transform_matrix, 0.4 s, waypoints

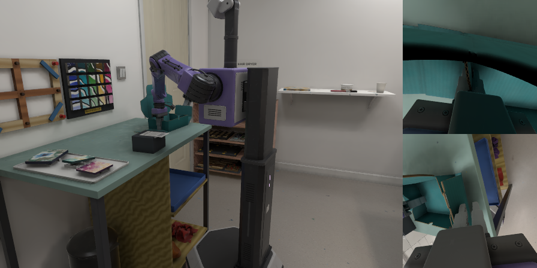R 529 -337 88, 12 48 -87, 1 -88 -48, 12. L 520 -49 15, 0 1 -100, 1 -100 -1, 7. Base. Camera -458 1162 383, 48 -84 -26, -87 -50 0
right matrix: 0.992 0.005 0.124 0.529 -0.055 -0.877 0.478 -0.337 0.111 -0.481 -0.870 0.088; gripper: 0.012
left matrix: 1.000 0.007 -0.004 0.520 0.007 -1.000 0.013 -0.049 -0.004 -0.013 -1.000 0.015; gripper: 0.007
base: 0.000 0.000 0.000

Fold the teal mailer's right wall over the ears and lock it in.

right matrix: 0.976 0.010 0.219 0.534 -0.102 -0.863 0.495 -0.287 0.194 -0.505 -0.841 0.085; gripper: 0.090
left matrix: 1.000 0.005 -0.005 0.520 0.005 -1.000 0.006 -0.051 -0.004 -0.006 -1.000 0.012; gripper: 0.000
